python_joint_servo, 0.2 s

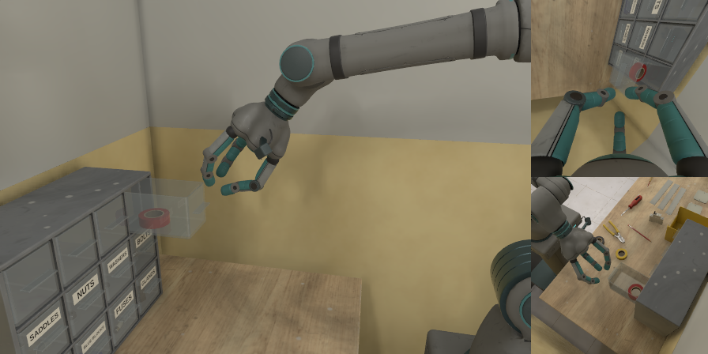R joints 5 -15 4 111 5 42 6, 562 -100 301, 62 0 -79, 76 -23 60, 37, tips 0 -19 178, 19 11 179, -39 22 179. Camera 292 640 578, 22 -92 -33, -97 -23 -1
arm.servo_j([0.089, -0.269, 0.069, 1.945, 0.086, 0.734, 0.103])
arm.gripper.move(0.037)
arm.move_thumb(0.000, -0.019, 0.178)
arm.move_index(0.019, 0.011, 0.179)
arm.move_middle(-0.039, 0.022, 0.179)

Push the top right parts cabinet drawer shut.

arm.servo_j([0.085, -0.306, 0.108, 2.030, 0.102, 0.598, 0.110])
arm.gripper.move(0.038)
arm.move_index(0.019, 0.012, 0.179)
arm.move_middle(-0.039, 0.023, 0.179)
